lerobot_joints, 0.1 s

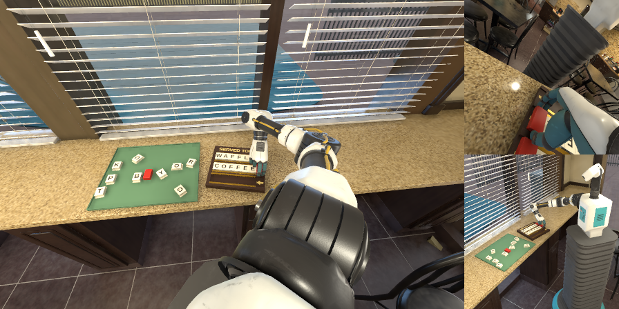R joints -1 66 69 93 -107 -136, 221 -581 42, 0 0 -100, -47 88 0, 48, tips 15 16 124, 25 79 126, 6 79 125, -10 43 56, -22 42 51. Torso joints 442. Base. Head -56 46. Camera 36 -74 676, 39 -57 -72, -83 -56 0
{"j1.pos": -1.3, "j2.pos": 65.9, "j3.pos": 68.7, "j4.pos": 92.5, "j5.pos": -107.5, "j6.pos": -135.8, "grip.pos": 50, "thumb_x.pos": 14.5, "thumb_y.pos": 15.9, "thumb_z.pos": 124.3, "index_x.pos": 24.5, "index_y.pos": 79.3, "index_z.pos": 125.5, "middle_x.pos": 6.2, "middle_y.pos": 79.2, "middle_z.pos": 125.3, "ring_x.pos": -10.1, "ring_y.pos": 43.0, "ring_z.pos": 55.8, "little_x.pos": -22.0, "little_y.pos": 42.1, "little_z.pos": 50.7, "t1.pos": 442.4, "forward.pos": 0.0, "left.pos": 0.0, "turn_left.pos": 0.0, "pan.pos": -56.0, "tilt.pos": 45.9}

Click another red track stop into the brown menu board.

{"j1.pos": -1.3, "j2.pos": 65.9, "j3.pos": 68.7, "j4.pos": 92.5, "j5.pos": -107.5, "j6.pos": -135.8, "grip.pos": 57, "thumb_x.pos": 14.5, "thumb_y.pos": 11.9, "thumb_z.pos": 124.3, "index_x.pos": 24.5, "index_y.pos": 83.3, "index_z.pos": 125.6, "middle_x.pos": 6.2, "middle_y.pos": 83.2, "middle_z.pos": 125.3, "ring_x.pos": -10.2, "ring_y.pos": 43.2, "ring_z.pos": 55.6, "little_x.pos": -21.4, "little_y.pos": 41.7, "little_z.pos": 51.0, "t1.pos": 442.4, "forward.pos": 0.0, "left.pos": 0.0, "turn_left.pos": 0.0, "pan.pos": -55.9, "tilt.pos": 45.8}
